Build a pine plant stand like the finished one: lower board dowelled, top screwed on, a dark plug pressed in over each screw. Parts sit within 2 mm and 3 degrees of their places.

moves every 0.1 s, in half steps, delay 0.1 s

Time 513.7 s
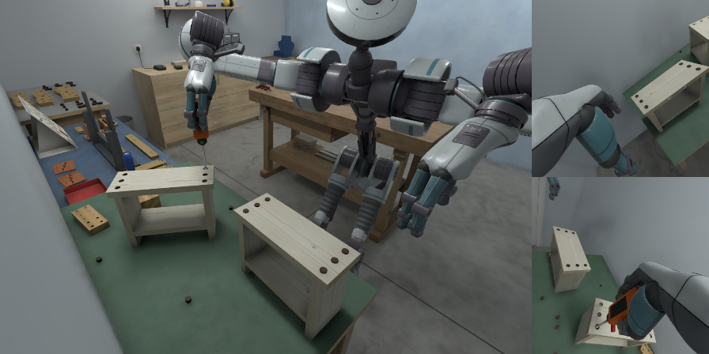C532 R454567436494600495486494401035t507531651i531583653m508591655e430547569 L573576348500600501580500560101t521503653i530382655m506382654e704554374

R497518499t511521496
R497520499
hold
Rt515522496i499492498
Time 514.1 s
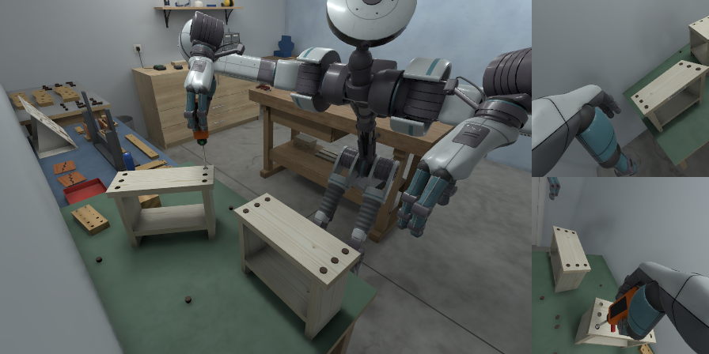C532 R454567436494600495486494401035t507531651i531583653m508591655e430548569 L573576349500600501580500560101t521503653i530382655m506382654e704554374

hold
R497520499
hold
R497520499
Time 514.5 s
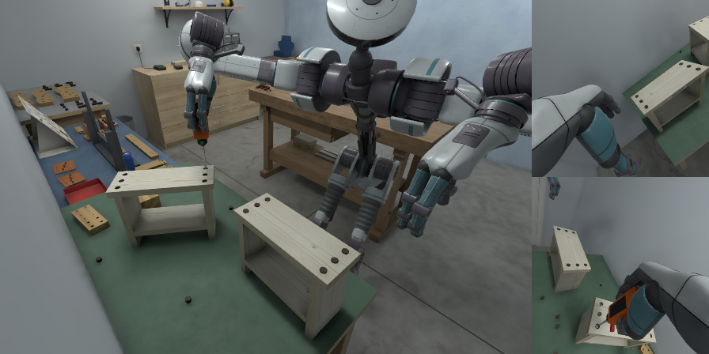C532 R454567436494600495486494401036t510531651i531584653m508591655e430548569 L573576349500600501580500560101t521503653i530382655m506382654e704554374

hold
hold
R497520499
hold
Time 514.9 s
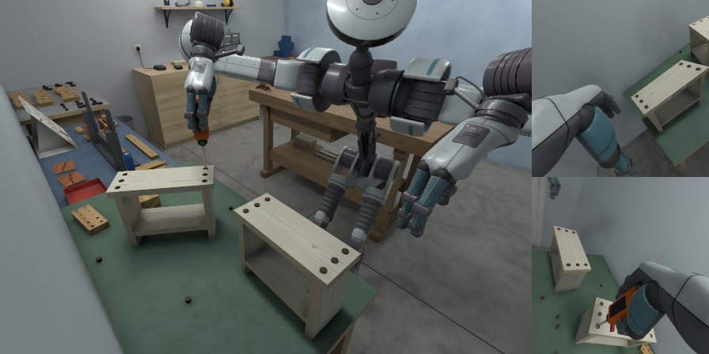C532 R454567436493600495486494401036t510531651i531584653m508591655e430548569 L573576349500600501580500560101t521503653i530382655m506382654e704554374

R496520498
R495520498
hold
R497522499
